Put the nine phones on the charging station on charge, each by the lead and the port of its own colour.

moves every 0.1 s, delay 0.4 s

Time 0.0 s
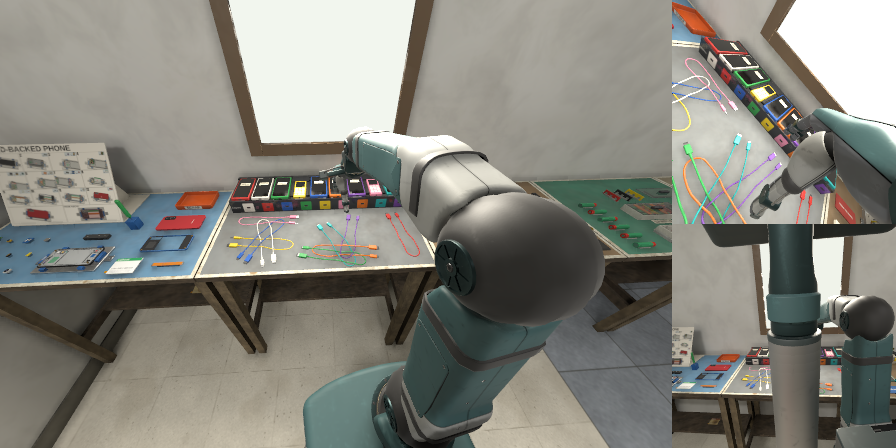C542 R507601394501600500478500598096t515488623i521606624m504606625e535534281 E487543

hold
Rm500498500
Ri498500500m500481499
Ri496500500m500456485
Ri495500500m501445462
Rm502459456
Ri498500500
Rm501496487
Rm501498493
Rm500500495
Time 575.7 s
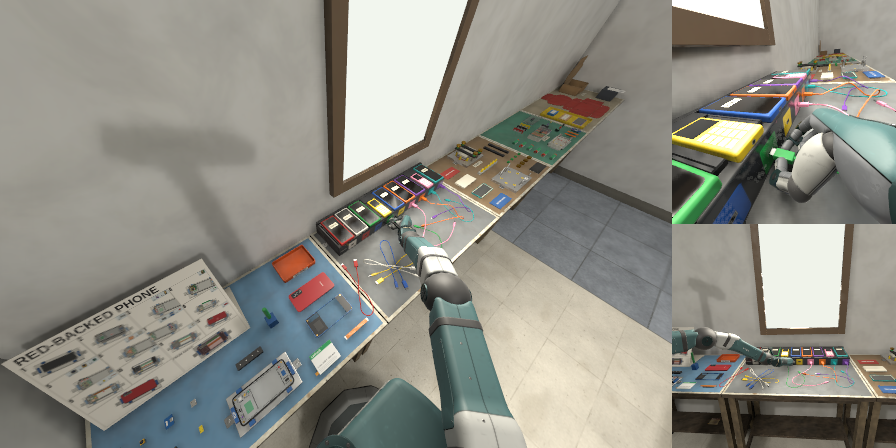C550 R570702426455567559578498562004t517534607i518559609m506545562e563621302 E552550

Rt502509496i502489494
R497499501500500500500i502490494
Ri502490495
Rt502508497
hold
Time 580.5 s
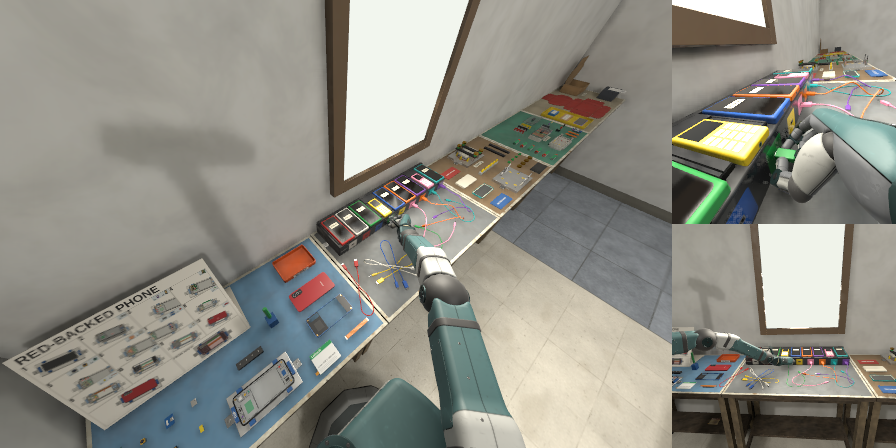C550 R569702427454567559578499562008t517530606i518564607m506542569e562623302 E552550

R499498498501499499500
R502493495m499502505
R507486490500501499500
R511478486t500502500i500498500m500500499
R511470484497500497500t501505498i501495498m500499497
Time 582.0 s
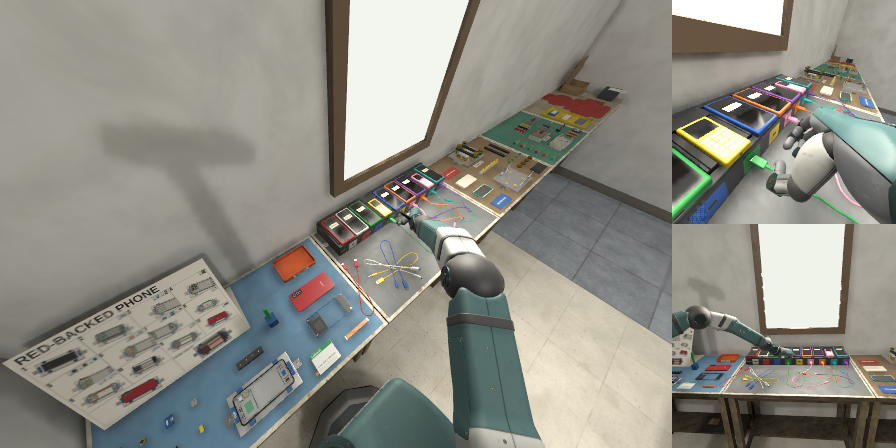C550 R576687416465587535567497574011t517529607i518566608m506544574e565598300 E552550

R501500496494486489500
R501500496494485489500
R501500496495485488500
R501500496496485488500
R501500496496485489500
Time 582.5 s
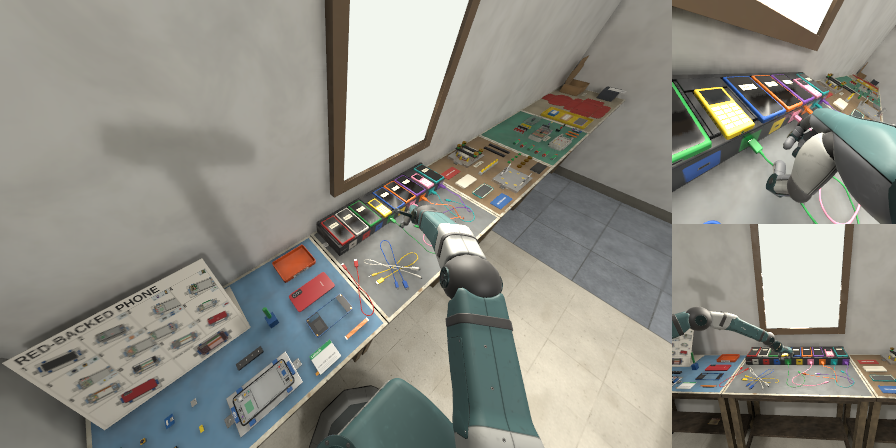C550 R577688413478597514546498589012t517528606i518566608m506544574e565600300 E552550

R501500497497485488500
R501500497498484488500
R501500496499484488500
R501500496500485488500
R501500496501485488500
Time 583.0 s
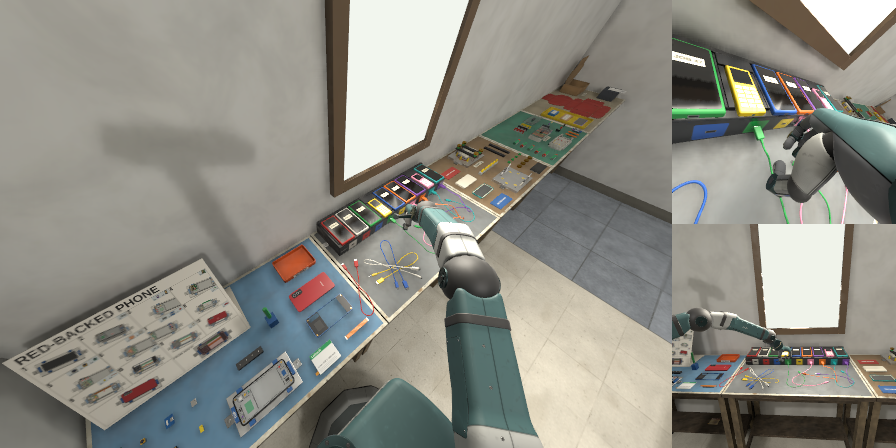C550 R579688410497600502520499598012t517528606i518566608m506544574e565600301 E552550

R502500496502485488500
R502500495503485487500
R501500495503486487500
R501500495504486487500
R501500495505487487500
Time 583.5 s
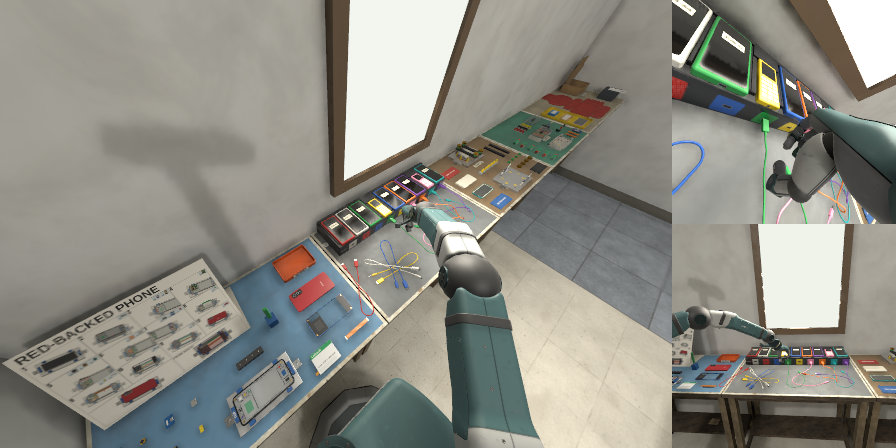C550 R580688408521598505489498599012t517528606i518566608m506544574e564597300 E552550

R501501494506487487500
R501501494506488486500
R502501494507489486500
R502501494508490487500
R501500495505493491500
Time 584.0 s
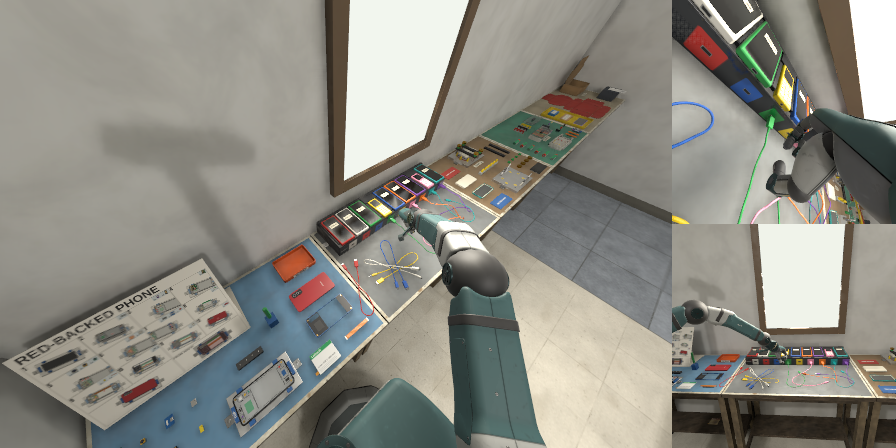C550 R581688407539590518466496594012t517528606i518566608m506544574e563591298 E552550

R500500498502497496500
hold
hold
R502500499
B506500501
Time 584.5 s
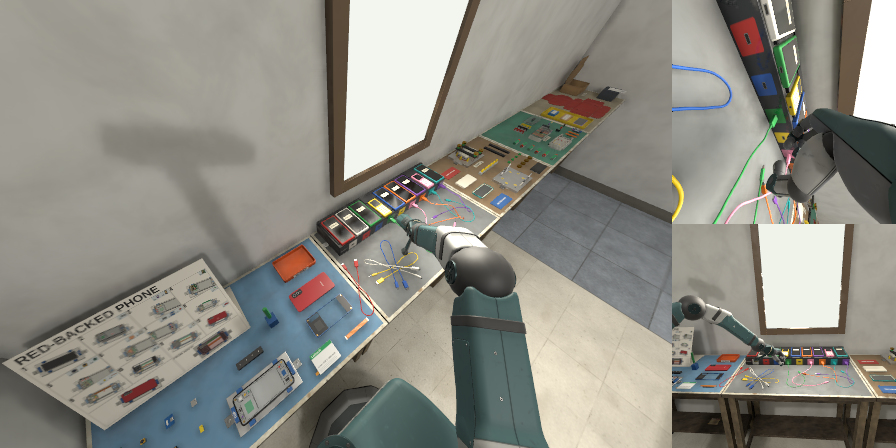C550 R582688405552578535450495586012t517528606i518566608m506544574e563588297 E552550

B518500501
B532500501
R502502502 B545500501
B554500502
B561500502
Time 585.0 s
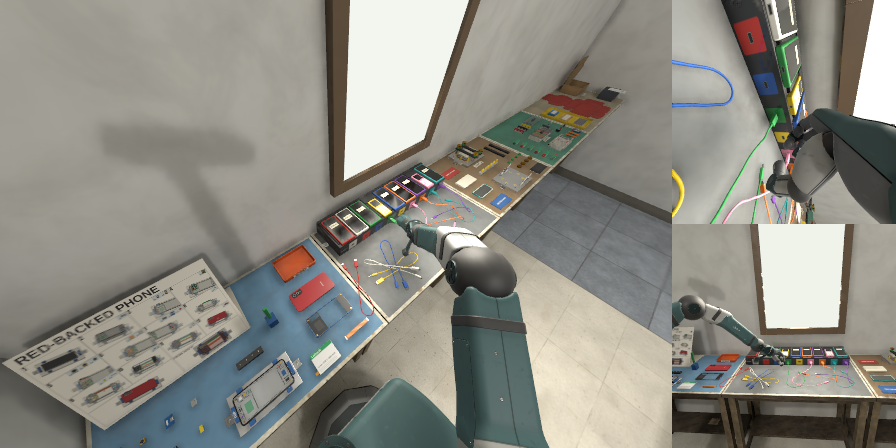C550 R583687405552578535450495586012t517528606i518566608m506544574e564588298 E552550

B564500502
B565500502
B561500503
B555500502
B544500502
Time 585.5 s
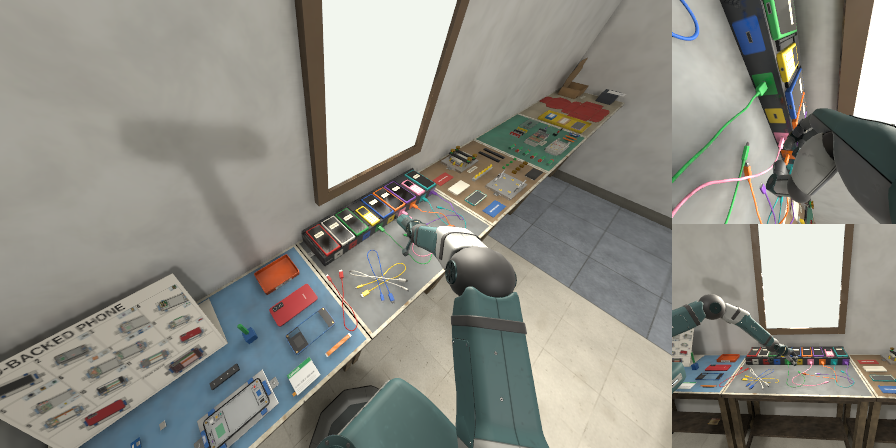C550 R583688405552578535450495586012t517528606i518566608m506544574e563588297 E552550

B532500501
B518500501
hold
hold
hold
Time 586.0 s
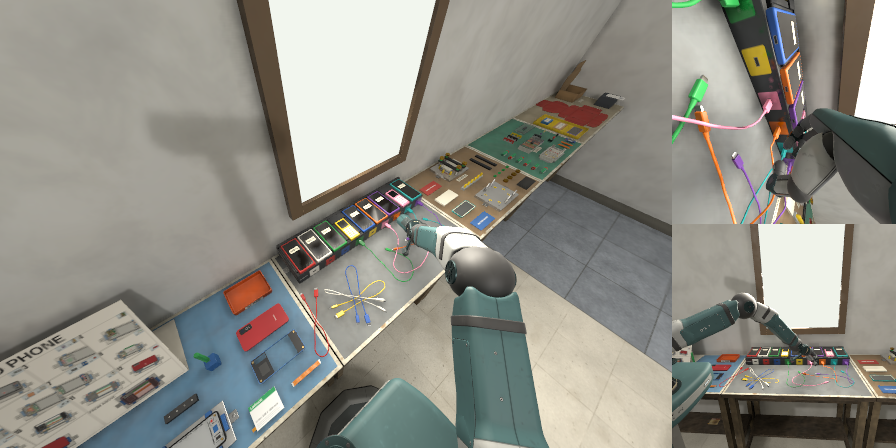C550 R582688404552578535450495586012t517528606i518566608m506544574e562588297 E552550

hold
hold
hold
hold
R501518494
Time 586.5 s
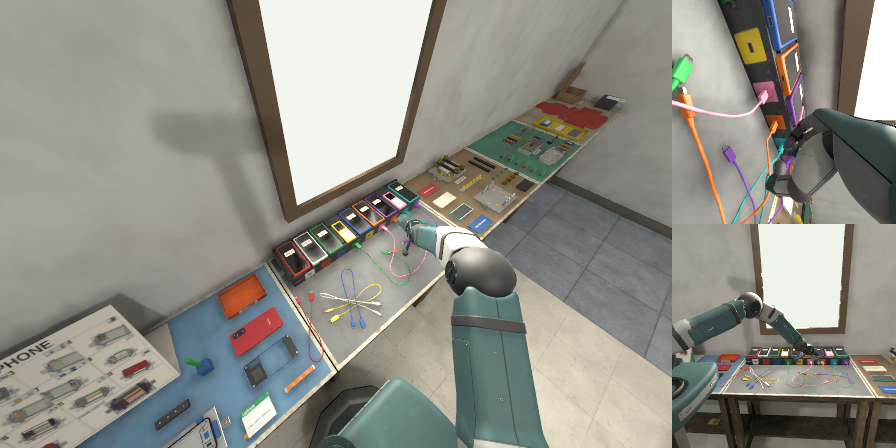C550 R583688405552578535450495586012t517528606i518566608m506544574e563588297 E552550

R501536489499501501500
R501540490
R500530495
R498521501
R497514505
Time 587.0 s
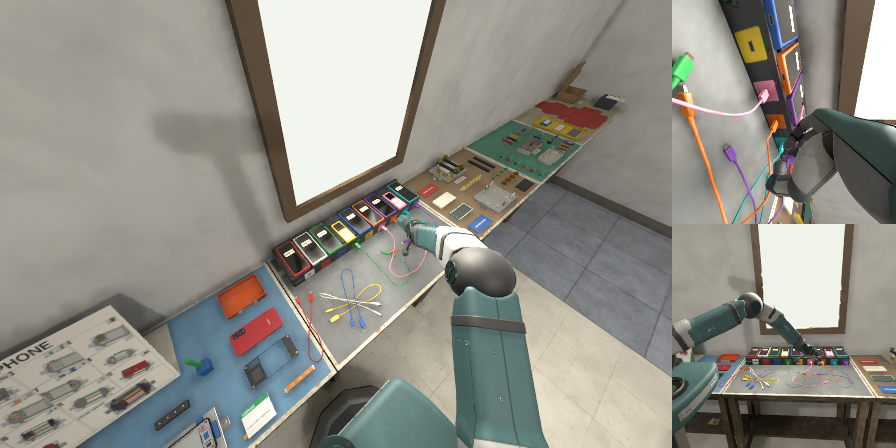C550 R583693403552578534450495587012t517528606i518566608m506544574e563591299 E552550

R496509506500499500500
R496507505
hold
hold
hold
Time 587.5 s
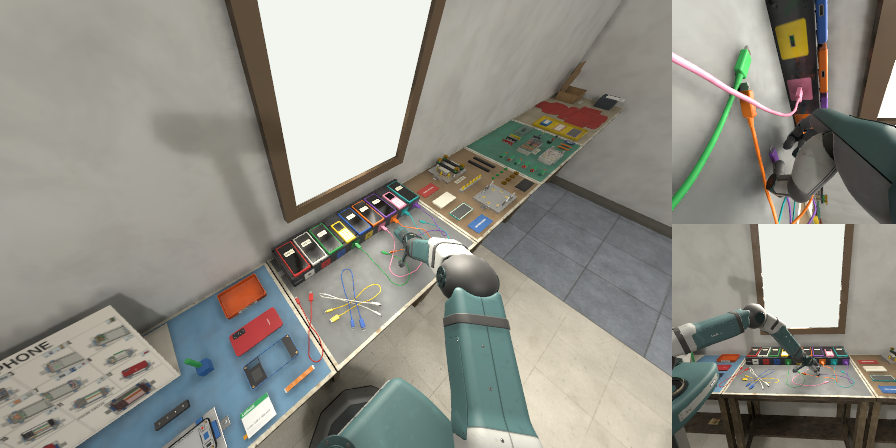C550 R582706403552579534450495587012t517528606i518566608m506544574e563600301 E552550

Rt501505500i500495500
hold
Ri500495500
R500503500i500495500
R500506500i501495500
